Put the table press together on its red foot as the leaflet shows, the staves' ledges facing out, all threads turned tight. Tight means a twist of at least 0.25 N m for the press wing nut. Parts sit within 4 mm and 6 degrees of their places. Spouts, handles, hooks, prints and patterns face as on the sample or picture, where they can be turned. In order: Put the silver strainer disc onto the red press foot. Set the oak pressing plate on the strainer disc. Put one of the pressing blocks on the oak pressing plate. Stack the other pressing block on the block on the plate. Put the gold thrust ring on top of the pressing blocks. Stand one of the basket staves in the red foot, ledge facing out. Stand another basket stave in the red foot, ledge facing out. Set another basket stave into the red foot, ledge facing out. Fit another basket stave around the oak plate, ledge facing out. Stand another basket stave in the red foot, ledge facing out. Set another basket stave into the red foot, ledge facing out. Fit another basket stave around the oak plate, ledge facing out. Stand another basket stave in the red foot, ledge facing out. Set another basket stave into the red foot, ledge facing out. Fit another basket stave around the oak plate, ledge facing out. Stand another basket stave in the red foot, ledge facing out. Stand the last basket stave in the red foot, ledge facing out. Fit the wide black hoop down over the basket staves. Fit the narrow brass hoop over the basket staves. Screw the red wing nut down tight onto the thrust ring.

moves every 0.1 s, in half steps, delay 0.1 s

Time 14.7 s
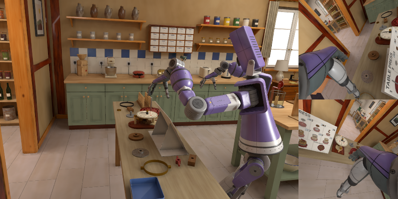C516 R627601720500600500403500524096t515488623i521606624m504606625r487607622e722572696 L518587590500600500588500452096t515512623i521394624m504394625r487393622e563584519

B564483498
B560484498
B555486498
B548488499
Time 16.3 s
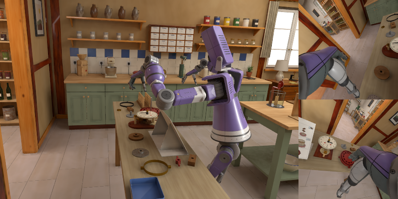C516 R596601751500600500403500525096t515488623i521606624m504606625r487607622e689572729 L486587621500600500587500451077t515512623i517395624m505446603r488445608e528584553

Lr501506471
Lm501501493
Lr500499495
L501506496t500495501i500510501
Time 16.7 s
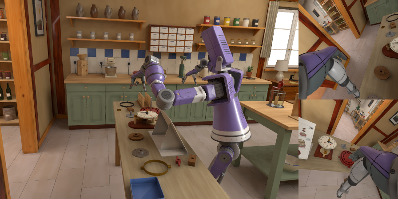C516 R596601751500600500403500525096t515488623i521606624m504606625r487607622e689572729 L486587621500600500587500451072t515512623i515395624m506456575r490460568e528584553

L501520487504504499500t500489502i500516502
L503544481507508496500t500489501i500516501
L505568474509510493500t500487500i500513500
L506586471510512493500t500490500i500504500
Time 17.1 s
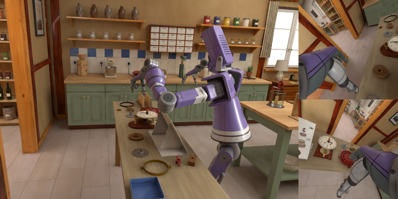C516 R596601751500600500403500525096t515488623i521606624m504606625r487607622e689572729 L486594619502600503585500448053t515502625i515411625m507456574r490459566e530587549

L506594471514514492500t500489500i500505500
L506598471516516489500t500490500i500511499m500500499r500500499
L508602471516516489500t500499500i500502500m499500500r500501500
L508600471514516490500t499500500i500501500
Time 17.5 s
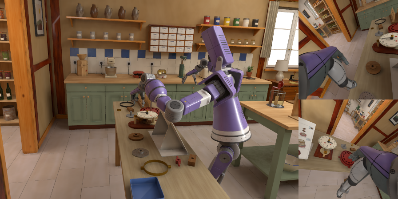C516 R596601751500600500403500525096t515488623i521606624m504606625r487607622e689572729 L488614613509599513579501439036t515489625i515421625m507456574r490459566e539594535

L508600471513518488500t499500500i500496501m500500501
L510600468515518485500t500498500i500499500
L510602468515518485500
L510602468515518485500r500499500
